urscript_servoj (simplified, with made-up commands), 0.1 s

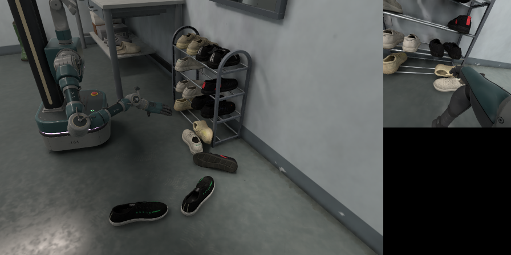R joints 8 56 -25 119 26 -46 64, 523 -198 220, 26 37 -89, 96 -19 21, 96, tips 15 -22 117, 21 116 118, 4 117 119, -12 117 116, -28 114 95. Torso joints 50. Base. Camera 362 -1561 1057, 21 80 -57, 97 -25 2
servoj([0.1309, 0.9769, -0.4298, 2.0684, 0.4493, -0.8008, 1.1238])
rq_move(0)
set_thumb([0.015, -0.022, 0.117])
set_index([0.021, 0.116, 0.118])
set_middle([0.004, 0.117, 0.119])
set_ring([-0.012, 0.117, 0.116])
set_little([-0.028, 0.114, 0.095])
set_torso([0.050])
set_base([0.000, 0.000, 0.0000])

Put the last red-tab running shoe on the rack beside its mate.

servoj([0.1309, 0.9771, -0.4303, 2.0683, 0.4493, -0.7994, 1.1231])
set_thumb([0.015, -0.022, 0.118])
set_little([-0.028, 0.113, 0.096])
set_base([0.001, -0.001, 0.0001])
